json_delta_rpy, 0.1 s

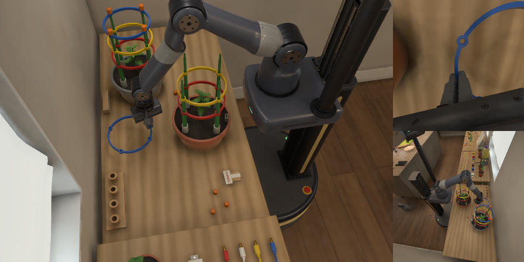R 554 -11 69, 0 0 -100, 95 31 0, 5. Base. Camera 493 815 1213, -9 -55 -83, -99 17 -1

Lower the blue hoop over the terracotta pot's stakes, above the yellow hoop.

{"arm": {"grip": 0.00}}
